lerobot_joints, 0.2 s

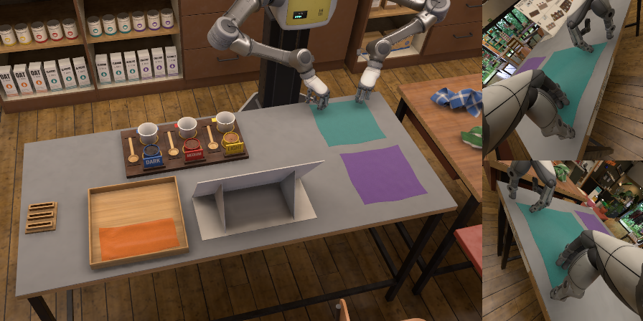R joints 77 60 -99 130 31 -49 76, 558 -95 842, 1 1 -100, 82 57 1, 44, tips 11 3 134, 25 62 136, 7 63 135, -11 44 71. L joints 71 62 -91 129 36 -47 64, 563 107 842, 1 -1 -100, -77 64 -2, 43, tips 11 -3 134, 25 -63 136, 7 -63 135, -11 -43 71. Torso joints 645. Base. Camera 1999 -899 2231, -64 21 -74, 27 96 3
{"right_j1.pos": 77.1, "right_j2.pos": 60.4, "right_j3.pos": -98.6, "right_j4.pos": 129.7, "right_j5.pos": 31.1, "right_j6.pos": -48.7, "right_j7.pos": 76.2, "right_grip.pos": 42, "right_thumb_x.pos": 10.8, "right_thumb_y.pos": 3.0, "right_thumb_z.pos": 133.6, "right_index_x.pos": 24.5, "right_index_y.pos": 62.4, "right_index_z.pos": 135.5, "right_middle_x.pos": 6.7, "right_middle_y.pos": 62.9, "right_middle_z.pos": 135.5, "right_ring_x.pos": -10.6, "right_ring_y.pos": 43.5, "right_ring_z.pos": 71.3, "left_j1.pos": 71.5, "left_j2.pos": 62.3, "left_j3.pos": -91.2, "left_j4.pos": 129.0, "left_j5.pos": 36.2, "left_j6.pos": -47.1, "left_j7.pos": 63.9, "left_grip.pos": 42, "left_thumb_x.pos": 10.8, "left_thumb_y.pos": -3.3, "left_thumb_z.pos": 134.4, "left_index_x.pos": 24.7, "left_index_y.pos": -62.6, "left_index_z.pos": 135.6, "left_middle_x.pos": 6.9, "left_middle_y.pos": -63.3, "left_middle_z.pos": 135.1, "left_ring_x.pos": -10.8, "left_ring_y.pos": -43.2, "left_ring_z.pos": 71.5, "t1.pos": 645.5, "forward.pos": 0.0, "left.pos": 0.0, "turn_left.pos": 0.0}

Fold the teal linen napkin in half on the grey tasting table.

{"right_j1.pos": 76.4, "right_j2.pos": 60.2, "right_j3.pos": -98.6, "right_j4.pos": 129.3, "right_j5.pos": 30.4, "right_j6.pos": -48.6, "right_j7.pos": 76.2, "right_grip.pos": 42, "right_thumb_x.pos": 10.8, "right_thumb_y.pos": 2.8, "right_thumb_z.pos": 133.6, "right_index_x.pos": 24.5, "right_index_y.pos": 62.4, "right_index_z.pos": 135.5, "right_middle_x.pos": 6.1, "right_middle_y.pos": 63.2, "right_middle_z.pos": 135.2, "right_ring_x.pos": -10.6, "right_ring_y.pos": 43.5, "right_ring_z.pos": 71.4, "left_j1.pos": 70.8, "left_j2.pos": 62.0, "left_j3.pos": -91.2, "left_j4.pos": 128.5, "left_j5.pos": 35.6, "left_j6.pos": -46.9, "left_j7.pos": 63.9, "left_grip.pos": 42, "left_thumb_x.pos": 10.4, "left_thumb_y.pos": -3.3, "left_thumb_z.pos": 134.3, "left_index_x.pos": 24.5, "left_index_y.pos": -63.1, "left_index_z.pos": 135.5, "left_middle_x.pos": 6.9, "left_middle_y.pos": -63.2, "left_middle_z.pos": 135.0, "left_ring_x.pos": -10.8, "left_ring_y.pos": -43.2, "left_ring_z.pos": 71.5, "t1.pos": 645.5, "forward.pos": 0.0, "left.pos": 0.1, "turn_left.pos": 0.0}
